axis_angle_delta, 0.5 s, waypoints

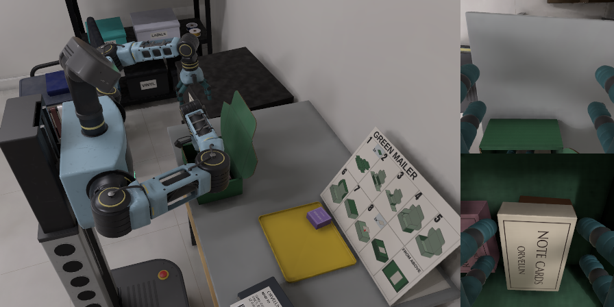R 379 163 830, 18 0 -98, -4 100 -1, 65, tips 19 -41 131, 19 41 131, -19 47 131, -19 -48 131. L 391 408 935, 3 1 -100, 100 6 3, 95, tips 18 56 131, 19 -56 131, -19 -56 131, -19 56 131. Base. Camera 173 -907 1815, 20 72 -66, 96 -28 -2

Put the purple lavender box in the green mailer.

right position: -0.7 -0.3 3.6; rotation: 0.75 0.65 0.12 0.1; gripper: 6.4; thumb: 0.0 0.0 0.0; index: 0.0 0.0 0.0; middle: 0.0 -0.7 0.0; ring: 0.0 0.4 0.0
left position: -0.1 0.0 0.1; rotation: 0.44 -0.88 0.15 0.1; gripper: 9.6; thumb: 0.0 0.0 0.0; index: 0.0 -0.1 0.0; middle: 0.0 -0.1 0.0; ring: 0.0 0.0 0.0
base: 0.0 0.0 0.0
